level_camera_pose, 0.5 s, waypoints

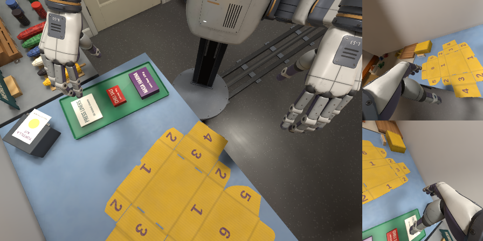R -208 394 272, 0 100 0, -26 0 -97, 96, tips 15 -12 123, 21 106 124, 4 106 125, -13 107 122, -28 104 102. L 236 325 180, 0 100 0, 26 0 97, 96, tips 36 1 125, 22 -111 122, 4 -111 125, -13 -109 121, -28 -105 102. Base. Camera 1537, 5 93 36, 100 -5 0
R448599318500600500474500403096t500500500i500500500m500500500r500500500l500500500 L559581295500600500526500597096t500500500i500500500m500500500r500500500l500500500 B500500500

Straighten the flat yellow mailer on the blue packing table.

R448598318 L559581295500600500526500596028t522396449i505469477m500458477r496467480l489483485
